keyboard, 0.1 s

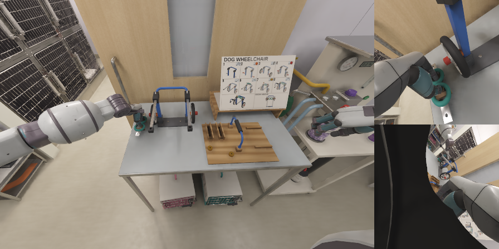R 523 396 332, 10 94 32, -96 0 29, 33, tips 21 31 153, 34 84 155, 9 84 154. L -292 618 600, 0 100 0, 5 0 -100, 6, tips 21 -39 153, 24 -78 154, 9 -54 89. Head -3 47. Camera 1536, 0 73 68, 100 0 0

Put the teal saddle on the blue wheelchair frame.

L> r11 w3 x6 middle 0 0 -1
